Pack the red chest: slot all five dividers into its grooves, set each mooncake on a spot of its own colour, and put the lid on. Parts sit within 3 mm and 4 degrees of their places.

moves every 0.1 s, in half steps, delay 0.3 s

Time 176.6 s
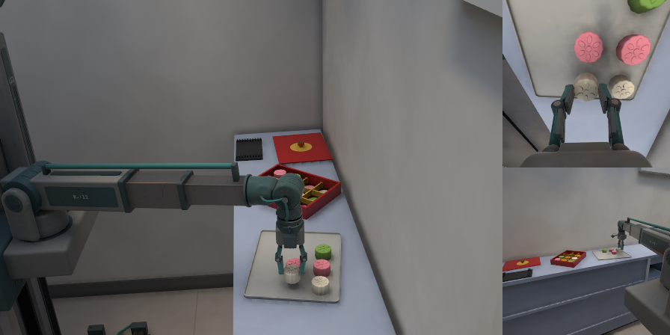C526 R515715550500600500600500492043e491661556

R516478645
R515482646
R517486647
R517488647
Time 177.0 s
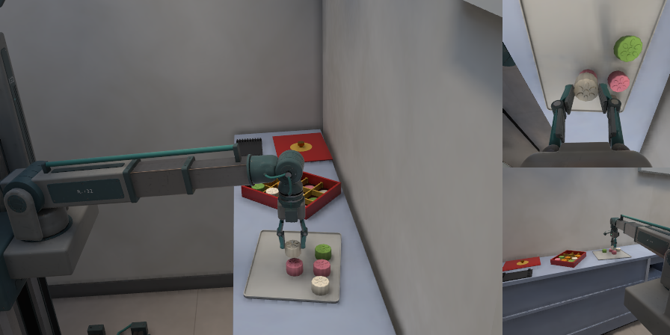C526 R518710574500600499600500492043e493656575

R517490647
R515492646
R515494646
R515494646502502501500
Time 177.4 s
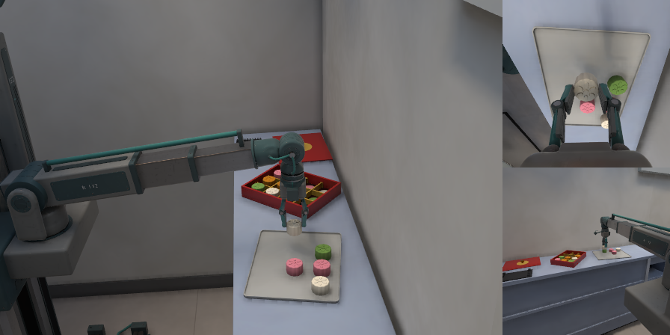C526 R521708597500600499600500492043e496654595

R517496647
R517496647
R517500647
R517502647
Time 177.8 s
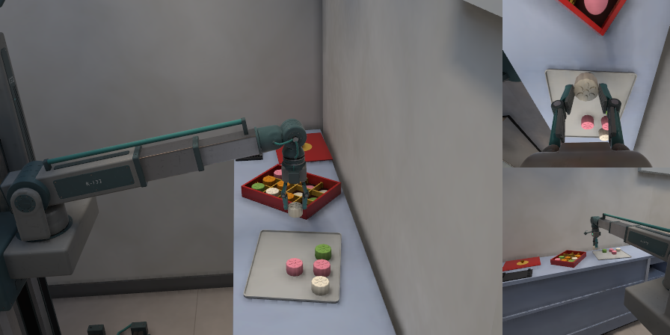C526 R523707620500600499600500492043e498653615

R517504647
R516506645
R515508637
R513512628
